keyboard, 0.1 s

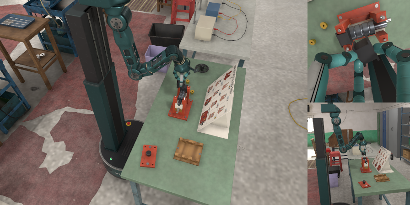R 145 983 1049, 0 100 0, -90 0 -43, 24, tips 0 -12 148, 34 19 153, -10 6 150. Base. Camera 1233, -2 75 66, 100 2 0

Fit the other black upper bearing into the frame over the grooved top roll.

> f6 s16 e4 x15
